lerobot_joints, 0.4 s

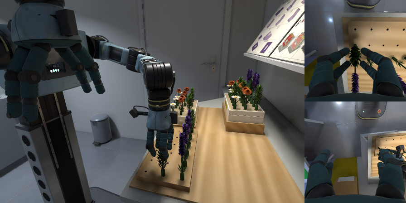R joints 138 55 -124 107 -63 90 135, 438 -252 346, 0 0 -100, 0 100 0, 112, tips 19 -66 131, 19 66 131, -19 66 131, -19 -66 131. L joints 75 -4 -82 53 72 -88 -28, 526 -51 127, 0 0 -100, -9 100 0, 24, tips 19 20 131, 19 -20 130, -19 -19 131, -19 20 131. Torso joints 727. Base. Camera 685 -422 413, -41 85 -32, 91 42 -6
{"right_j1.pos": 137.9, "right_j2.pos": 54.7, "right_j3.pos": -123.8, "right_j4.pos": 107.4, "right_j5.pos": -63.5, "right_j6.pos": 89.7, "right_j7.pos": 134.7, "right_grip.pos": 100, "right_thumb_x.pos": 18.6, "right_thumb_y.pos": -65.9, "right_thumb_z.pos": 131.1, "right_index_x.pos": 18.6, "right_index_y.pos": 65.7, "right_index_z.pos": 131.2, "right_middle_x.pos": -18.6, "right_middle_y.pos": 65.7, "right_middle_z.pos": 131.2, "right_ring_x.pos": -18.6, "right_ring_y.pos": -65.7, "right_ring_z.pos": 131.2, "left_j1.pos": 74.7, "left_j2.pos": -4.2, "left_j3.pos": -82.0, "left_j4.pos": 53.0, "left_j5.pos": 72.1, "left_j6.pos": -87.8, "left_j7.pos": -28.4, "left_grip.pos": 21, "left_thumb_x.pos": 18.9, "left_thumb_y.pos": 19.8, "left_thumb_z.pos": 130.7, "left_index_x.pos": 18.6, "left_index_y.pos": -19.9, "left_index_z.pos": 130.3, "left_middle_x.pos": -18.6, "left_middle_y.pos": -19.2, "left_middle_z.pos": 130.6, "left_ring_x.pos": -18.6, "left_ring_y.pos": 19.5, "left_ring_z.pos": 130.5, "t1.pos": 727.3, "forward.pos": 0.0, "left.pos": 0.0, "turn_left.pos": 0.0}

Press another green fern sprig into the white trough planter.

{"right_j1.pos": 137.9, "right_j2.pos": 54.7, "right_j3.pos": -123.8, "right_j4.pos": 107.4, "right_j5.pos": -63.5, "right_j6.pos": 89.7, "right_j7.pos": 134.7, "right_grip.pos": 100, "right_thumb_x.pos": 18.6, "right_thumb_y.pos": -65.8, "right_thumb_z.pos": 131.2, "right_index_x.pos": 18.6, "right_index_y.pos": 65.7, "right_index_z.pos": 131.2, "right_middle_x.pos": -18.6, "right_middle_y.pos": 65.7, "right_middle_z.pos": 131.2, "right_ring_x.pos": -18.6, "right_ring_y.pos": -65.7, "right_ring_z.pos": 131.2, "left_j1.pos": 74.7, "left_j2.pos": -4.1, "left_j3.pos": -82.1, "left_j4.pos": 53.1, "left_j5.pos": 72.1, "left_j6.pos": -87.8, "left_j7.pos": -28.3, "left_grip.pos": 3, "left_thumb_x.pos": 18.9, "left_thumb_y.pos": 12.0, "left_thumb_z.pos": 128.6, "left_index_x.pos": 18.6, "left_index_y.pos": -8.6, "left_index_z.pos": 127.2, "left_middle_x.pos": -18.6, "left_middle_y.pos": -6.6, "left_middle_z.pos": 127.6, "left_ring_x.pos": -18.6, "left_ring_y.pos": 7.4, "left_ring_z.pos": 127.6, "t1.pos": 727.3, "forward.pos": 0.0, "left.pos": -0.1, "turn_left.pos": 0.0}
